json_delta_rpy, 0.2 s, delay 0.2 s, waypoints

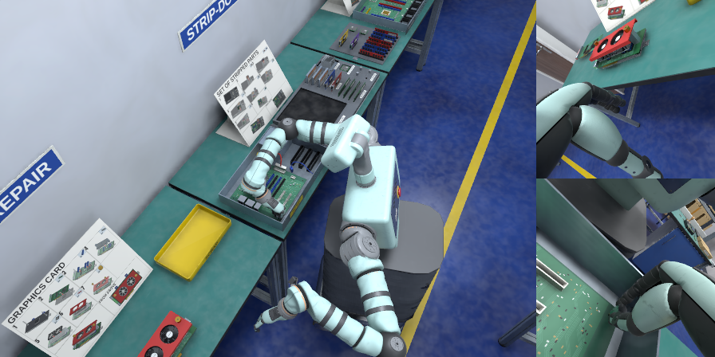R 401 46 34, 0 0 -100, -93 36 0, 2, tips 12 29 104, 13 49 105, 6 38 53. L 319 489 113, 0 0 -100, -87 -50 0, 81, tips 13 10 103, 18 -89 104, 3 -90 105. Base. Camera 143 913 1511, 19 -57 -80, -97 -23 -6

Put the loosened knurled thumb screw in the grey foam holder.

{"right": {"position": {"x": 0.1, "y": 0.2, "z": 15.2}, "rotation": {"roll": 0.1, "pitch": 0.1, "yaw": -0.9}, "grip": 0.01, "thumb": {"thumb_x": 2.0, "thumb_y": 11.0, "thumb_z": -4.0}, "index": {"index_x": 1.7, "index_y": -10.7, "index_z": -3.7}, "middle": {"middle_x": 0.0, "middle_y": 0.1, "middle_z": 0.0}}, "left": {"position": {"x": -0.1, "y": 0.4, "z": -0.2}, "rotation": {"roll": 0.2, "pitch": -0.1, "yaw": -0.7}}}
